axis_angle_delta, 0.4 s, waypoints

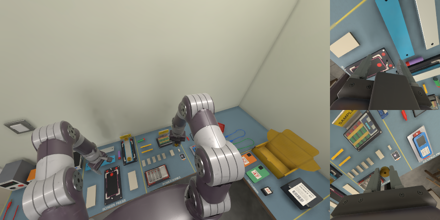R 393 -239 166, -1 0 -100, -40 -92 0, 26. L 444 247 77, -1 0 -100, 78 -62 0, 73. Base. Camera 21 -27 884, 68 -24 -69, -33 -94 0

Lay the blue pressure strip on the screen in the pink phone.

right position: 0.0 0.0 0.0; gripper: 2.1
left position: 6.6 2.6 -1.4; rotation: 0.01 -0.01 1.00 35.5
base: 0.0 0.0 0.0
